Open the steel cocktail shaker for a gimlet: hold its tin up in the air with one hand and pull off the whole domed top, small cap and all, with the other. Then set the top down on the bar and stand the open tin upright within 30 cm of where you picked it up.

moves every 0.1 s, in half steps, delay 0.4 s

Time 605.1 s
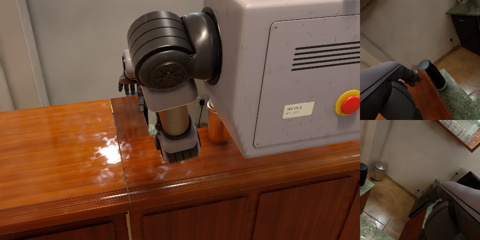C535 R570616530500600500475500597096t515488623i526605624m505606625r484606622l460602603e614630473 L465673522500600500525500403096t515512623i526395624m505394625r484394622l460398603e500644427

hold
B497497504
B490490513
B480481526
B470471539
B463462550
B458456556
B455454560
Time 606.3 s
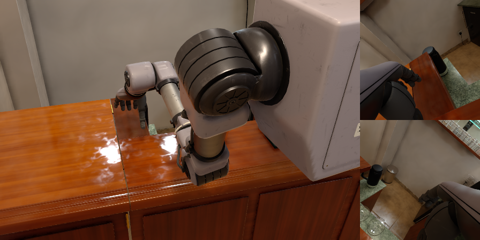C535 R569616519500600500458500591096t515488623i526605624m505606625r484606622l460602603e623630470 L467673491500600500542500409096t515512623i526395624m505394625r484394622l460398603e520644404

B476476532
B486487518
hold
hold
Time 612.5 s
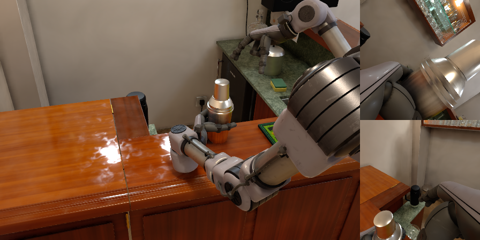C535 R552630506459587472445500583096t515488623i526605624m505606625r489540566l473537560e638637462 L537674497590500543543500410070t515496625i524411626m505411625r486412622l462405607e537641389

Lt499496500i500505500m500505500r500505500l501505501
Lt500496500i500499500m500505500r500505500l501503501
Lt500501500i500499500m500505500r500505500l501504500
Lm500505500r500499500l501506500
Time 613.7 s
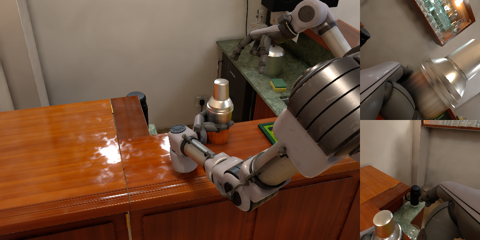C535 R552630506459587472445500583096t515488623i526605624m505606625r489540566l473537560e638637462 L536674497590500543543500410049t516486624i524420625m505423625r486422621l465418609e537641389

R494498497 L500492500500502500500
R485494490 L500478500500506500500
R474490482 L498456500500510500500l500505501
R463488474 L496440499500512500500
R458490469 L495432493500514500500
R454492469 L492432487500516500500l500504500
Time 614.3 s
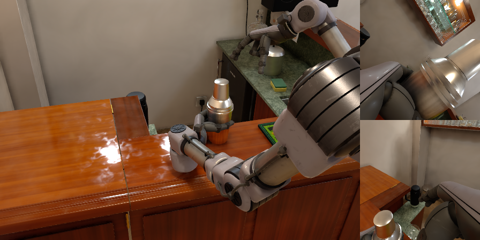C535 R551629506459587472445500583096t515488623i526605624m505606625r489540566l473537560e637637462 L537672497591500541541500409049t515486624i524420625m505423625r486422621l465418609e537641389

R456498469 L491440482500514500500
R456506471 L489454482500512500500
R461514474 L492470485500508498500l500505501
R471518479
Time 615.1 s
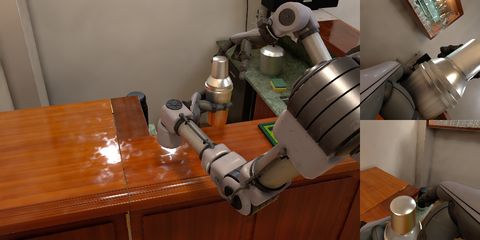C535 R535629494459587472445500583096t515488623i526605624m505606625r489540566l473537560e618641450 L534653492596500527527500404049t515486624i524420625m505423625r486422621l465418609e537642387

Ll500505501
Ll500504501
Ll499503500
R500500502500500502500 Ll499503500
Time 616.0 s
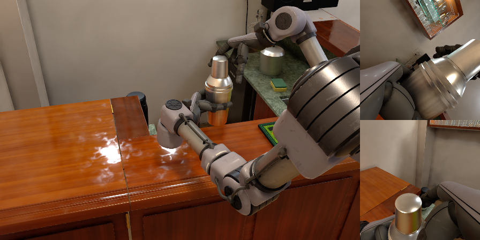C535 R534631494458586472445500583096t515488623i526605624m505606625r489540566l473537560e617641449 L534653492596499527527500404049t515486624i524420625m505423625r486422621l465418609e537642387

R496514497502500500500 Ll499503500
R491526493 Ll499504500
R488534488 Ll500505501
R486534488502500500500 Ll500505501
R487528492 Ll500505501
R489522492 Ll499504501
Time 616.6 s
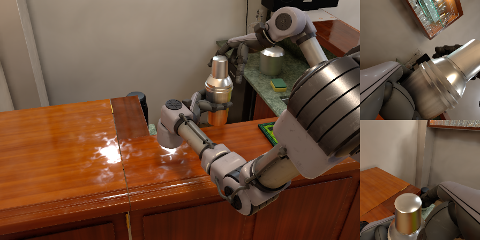C535 R533632494458587473445499583096t515488623i526605624m505606625r489540566l473537560e617642447 L534653492596499527527500404049t515486624i524420625m505423625r486422621l465418609e537642387

R494512497 Ll499504500
Ll499503500
Ll499504500
R500500500 Ll499505501
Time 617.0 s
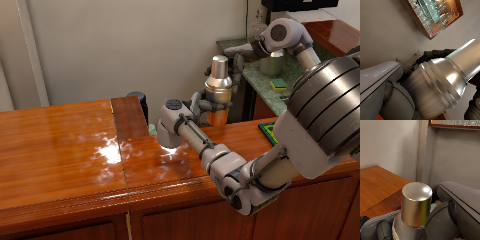C535 R531639491458587473445499583096t515488623i526605624m505606625r489540566l473537560e616644442 L534653492596499527527500404049t515486624i523420625m505423625r486422621l465418609e537642387

Rt500502501i500499501m500498500 Li499515499l499505501
Rt500505501i500495501m500495500 Li499515499l499505501
R500500500500500502500t500508501i499492501m500492500 Ll499504500
Rt500509501i499492500m500490500 Li499515498l499504500
Rt500510500i500495498m500490500 Li499515498l499504500
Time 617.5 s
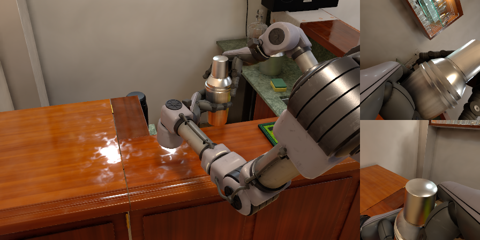C535 R530640491458587474445498583096t515488623i526605624m505606625r489540566l473537560e616644441 L534653492596499527527500404049t515486624i523420625m505423625r486422621l465418609e537642387

Rt500505500i501508498m500495500 Li499515498l499505501
Rt500499500m500495500 Li499514499l499506501
Rt500512501i500493501m500494500r500500499l500500499 Li499514499l499505501
Rt501527500i499481502m500487499r500500497l500500497 Li499514499l499504501
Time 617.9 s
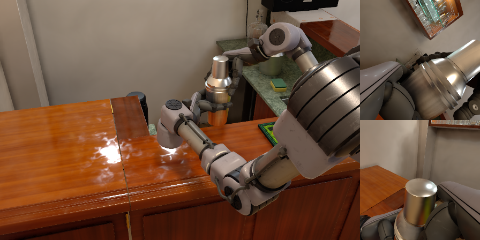C535 R530640491457586474445498583083t515498625i525595627m505596625r489540566l473537560e616645441 L534653492596499527527500404049t515486624i523420625m505423625r486422621l465418609e537642387

Rt502537497i498478501m500482498 Li499514498l499504501
Ri499484500m500481498r500500497l500500497 Li499515498l499504500
Rr500500497 Li499514498l498503500
Ri499485500r500500497l500500498 Li500514499l498504500
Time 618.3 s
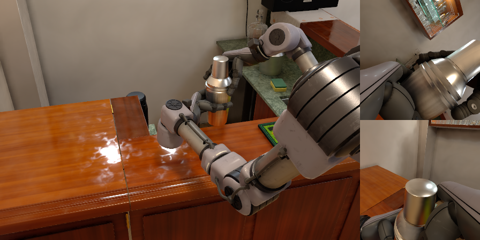C535 R530640491457586473445498583078t515501625i525595627m505593625r489540565l473537559e616645441 L534653492596500527527500404049t515486624i524420625m505423625r486422621l465418609e537642387

Rt502536496r500500497l500500498 Li500514499l499505501
Li500514499l499505501
R500496500r500501497l500501498 L500502500i499515499l499505501
R500492500 L500504500i499515498m500509497l498504500
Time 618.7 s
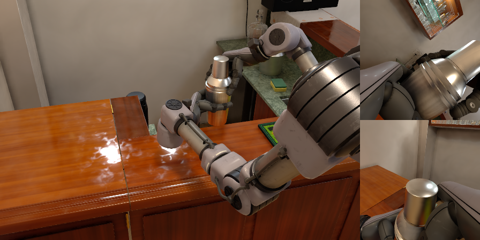C535 R530640491457586473445498583076t515502625i525593626m505593625r489540561l473537555e616645441 L534653492596500527527500404049t514486624i523420625m505423625r486422621l465418609e537642387

R500488500 L500508500i499515498l498504500
R500484500t503534497r500501499l500501498 L498512500i499514499l498504500
R500480500 L498516498i500514499l499505501
R498474500 L498522498i500514499m500508498r500505500l498505501
R500474502t505535496m500480497r500501499l500501499 L500522498i500514499l498505501
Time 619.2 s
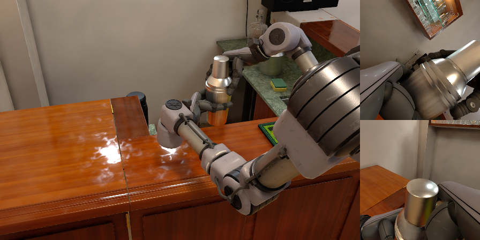C535 R530639491457586473445499583076t514503625i525594626m505593625r488541557l473538553e616644441 L534653492596500527527500404049t515486624i523420625m505424625r486423621l465418609e537642387

R500478502 L500516500i500514499l498504501
L500510500i500514499r500505499l498504500
R502496500 Li500514499l498504500
Li500514498l498504500
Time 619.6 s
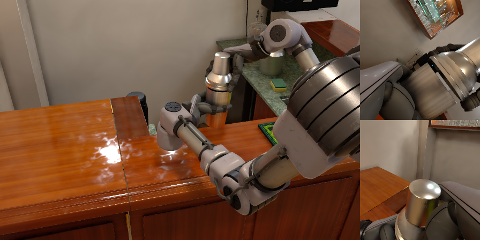C535 R530636491457586474445498583076t514502625i525593626m505593625r488542556l472539551e615643443 L534656492596500527527500404048t515485624i523421625m505424625r487424622l465418609e536642387

Rt503534497m500482498 Li500514498l498505501
R502500500 L496502497i500514499l498505501
R519500509502500498500t503532497 L473516476502492498500i500513499l498505501
R542504518503502496500 L450532454503482496500i500513499l498505501
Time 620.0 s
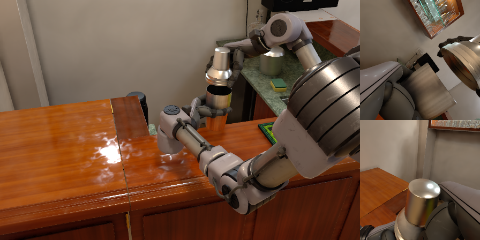C535 R530633491457586474445498583076t515502625i525593626m505593625r488543556l472540551e614643444 L534658492596499527527500404048t515485624i523421625m505424625r487424622l465418609e536642387

R568514529503504494500 L449556448503476494500i500514499l498504500
R581526537503504492500 L461562462503476494500i500514499l498504500
R583544539505504491500 L477546478503484496500i500514499l498504500
R572560533505504491500 L491518493i500514498l498505501
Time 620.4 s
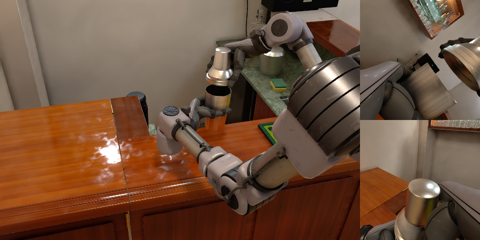C535 R533633493458587475445497583076t516502625i525593626m505593625r488543556l472540551e618643446 L530660489595499530530500405048t515485624i523421625m505424625r487424622l465418609e534644382

R555580525503506490500 Li500514498l498505501
R540592518503506492500t501532497i499486501m500483498 Li500513499l498505501
R526602512505506493500 Li500513499l498505501
R519602509505506493500 L500498500i500513499l498504500
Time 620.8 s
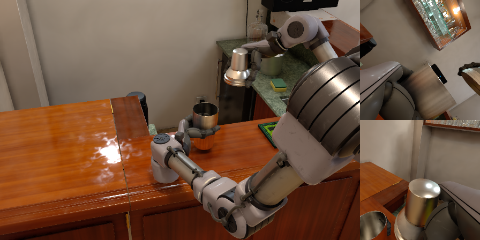C535 R548640500462590478447498585076t516502625i525593626m505593625r488543556l472540551e637644451 L523669482590495543543501410048t515485624i523421625m505424625r487424622l465418609e532647375

R512604504505506491500 Li500513499l498504500
R506600501505504491500 Li500513499l498504500
R502592500505504493500 Li500513499l498505501
R502578502505504495500 Lt500470494i500514499l498506501
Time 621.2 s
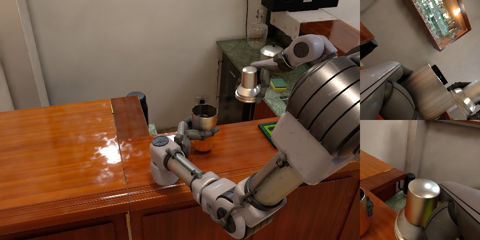C535 R556659503466592482451498587076t515502625i525594626m505593625r488543556l472540550e645647444 L523669482590495543543501410048t515485624i523421625m505424625r487424622l465418609e532647376

R500560500503504496500 Li500514499l498505501
R500546500503502496500 Li500514499l498505501
R500532500503502496500 Li500513498l498505501
R500524500 Lt501470494i500513498l498504500
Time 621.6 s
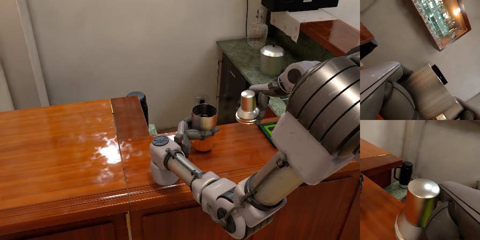C535 R558679504471595486453498588076t515502625i525594626m505593625r488543556l472540551e644650436 L523669482590495543543501410048t515485624i523421625m505424625r487424622l465418609e532647376

Li500513499l497504500
R500504500 Li500513499l498504500
Li500513499l498506501
Li500513499l498506501
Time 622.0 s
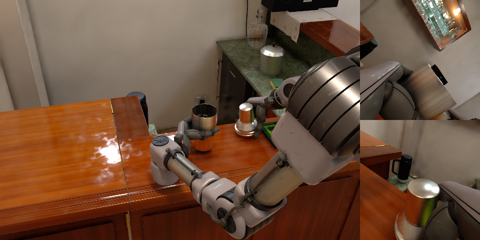C535 R558688504473596488454498589076t515502625i525594626m505593625r488543556l472540551e643651434 L523669482590495543543501410048t515485624i523421625m505424625r487424622l465418609e532647376

Rt502524499i499489501m500486499 Li500513499l498506501
Rt501508501i500496501m500495500 L500504500500500498500i500513499l498505501
Rt500499500i500501500m500501500 L500510500i500513499l497505501
L500516500i500513499l497504500
Ri500501500m500501500 L500520500500498500500i500513499l497504500
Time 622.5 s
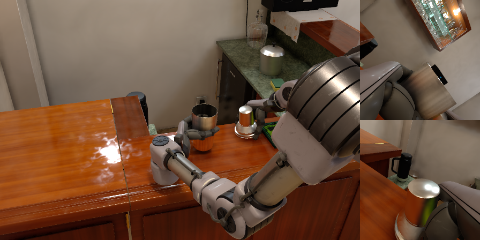C535 R558689504473596488455498589076t515502625i525594626m505593625r488543556l472540550e643651434 L523669482590495543543501410048t515485624i523421625m505424625r487424622l465418609e532647376

Rt500500501i500501500m500501500 L500518500i500513499l497505500
Rt500498500i500503500m500503500 L500514500i500513499l498506501
Rt500493500m500507500r500499503l500499503 L500508500i500513499l498506501
Rt500490498i501508499m500510500r500499505l500499504 L500504500i500513499l497506501
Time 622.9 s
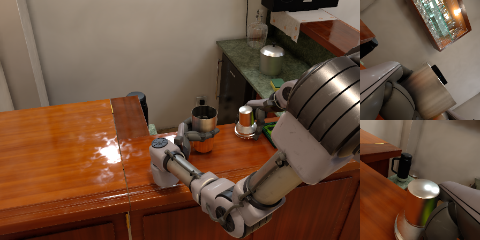C535 R558689504473596488455498589080t515500625i525595626m505594625r488543556l472540550e643651434 L524672482590494543543501410048t515485624i523421625m505424625r487424622l465418609e531646376

Rt500491498m500508500r500499505l500499504 Li500513499r500505499l497505501
Ri500505499r500499505l500499505 Li500513499l497505500
Rr500499505l500499504 Li500513499l497504500
Rr500499504l500499503 Lt500470494i500513499l497505500
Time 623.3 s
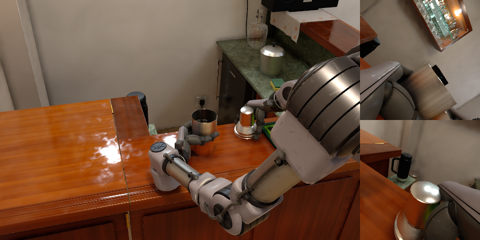C535 R558689504473596488455498589090t515495625i525599626m505600625r488542557l472539552e643651434 L524674482590494543543501410048t515485624i523421625m505424625r487424622l465419609e531646377

Rl500499502 Li500513499l497506501
Li500513499l497506501
Li500513499l497506501
R500498500 Lt500476496i500511499m500506499r500504499l498504500
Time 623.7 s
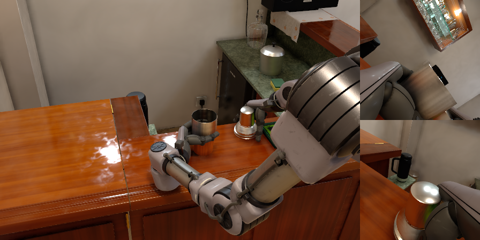C535 R558689504473596488455498589096t515488623i526605624m505606625r489541564l473538558e643651434 L524674482590494543543501410048t515485624i523421625m505424625r487424622l465418608e531646377

R502488502 Lt500491499i500504500m500502499r500502500l499502500
R508474503 Lt500501500i500499500m500499500r500499500l500499500
R513458506
R519450507 Lm500499500r500499500l500499500
R521444509 Lt500499500i500499500m500499500r500499500l500499500
R523442510 Lt500501500i500498500m500497500r500497500l500498500
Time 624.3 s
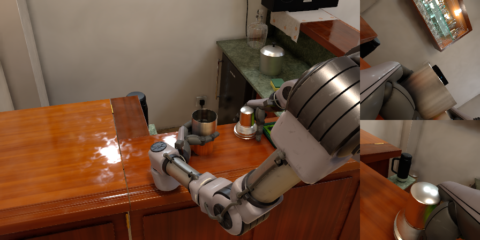C535 R558688504473596488455498589096t515488623i526605624m505606625r489540566l473537559e643650435 L524674482590494543543501410050t516487623i523420625m505423625r487424622l465418608e531646377

R525442510 Lt499506500i501494500m500492500r499492500l499497501
R527444510 Lt499510500i501490500m500489500r499488500l498491499
R526444512 Lt500511500i501489500m500488500r499488500l498491498
R526444512 Lt500510500i501490500m500489500r499489500l499493498
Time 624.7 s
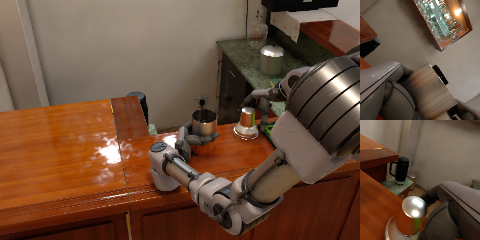C535 R562677506473596489455498589096t515488623i526606624m505606625r489540566l473537559e648649439 L524674482590494543543501410053t516488624i524418625m505422625r486422622l464416608e531646377

R528446512 Lt500510501i501492501m500489501r499490500l499494498
R530448513 L498500500t500509500m500489500r499489500l499494497
R526456512 L487500494t500508499i501495499m500491500r499490500l499494497
R519466509 L472500488i500495499
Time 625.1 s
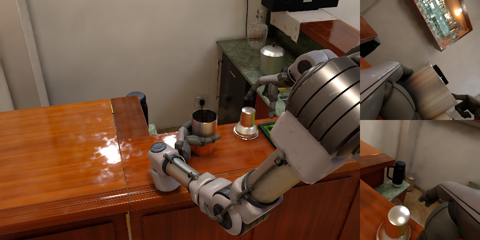C535 R567666508473596489455498589096t515488623i526606624m505606625r489540566l473537559e654645446 L524674482590494543543501410077t515499624i525406625m505408625r485408622l462407607e531646377

R510482503 L451498476
L438494470m500499500
L432488467
L434484470
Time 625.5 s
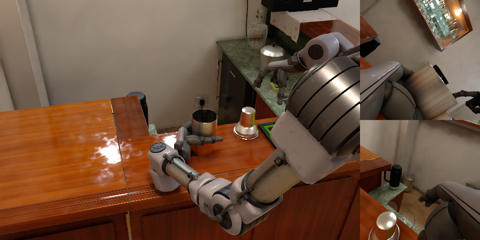C535 R573656511473596489455498589096t515488623i526606624m505606625r489540566l473537559e660641453 L522674482590494543543501410096t515510623i526398625m505395625r484395622l461400604e529645376

L436478470
L439472473
L449470476
L462474482
